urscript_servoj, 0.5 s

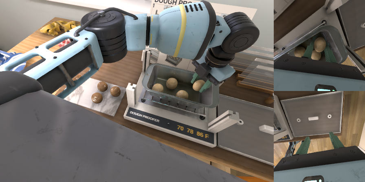R joints 107 77 -68 114 93 -100 26, 432 -412 214, 10 2 -100, 18 -98 0, 66. L joints 111 -3 -87 68 86 -92 31, 517 -74 122, -1 0 -100, -64 -77 0, 37. Torso joints 427. Base. Head 24 57. Camera 167 28 503, 50 22 -84, 40 -91 0
servoj([1.8755, 1.3507, -1.1817, 1.9922, 1.6158, -1.7396, 0.4559]) # right
rq_move(103) # right
servoj([1.9400, -0.0491, -1.5221, 1.1842, 1.5062, -1.6004, 0.5391]) # left
rq_move(169) # left
set_torso([0.427])
set_base([0.000, 0.000, 0.0000])
set_head([0.4163, 0.9905])

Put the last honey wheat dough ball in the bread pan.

servoj([1.8938, -0.0492, -1.5472, 1.1851, 1.4648, -1.5608, 0.5346]) # left
rq_move(173) # left
set_base([0.000, 0.000, 0.0002])
set_head([0.4150, 0.9902])
